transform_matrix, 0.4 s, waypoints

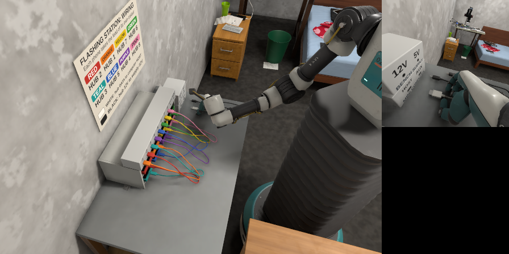R 377 -502 801, 31 -30 -90, -70 -71 0, 10, tips 17 29 106, 17 65 108, 6 43 74, -10 40 66, -21 39 59. Base. Camera 779 344 1768, -25 -60 -76, -92 39 0
matrix: 0.642 -0.700 0.312 0.377 -0.631 -0.714 -0.303 -0.502 0.435 -0.003 -0.901 0.801; gripper: 0.010; thumb: 0.017 0.029 0.106; index: 0.017 0.065 0.108; middle: 0.006 0.043 0.074; ring: -0.010 0.040 0.066; little: -0.021 0.039 0.059
base: 0.000 0.000 0.000

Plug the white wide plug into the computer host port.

matrix: 0.642 -0.699 0.315 0.378 -0.631 -0.715 -0.302 -0.503 0.436 -0.004 -0.900 0.794; gripper: 0.011; thumb: 0.017 0.028 0.106
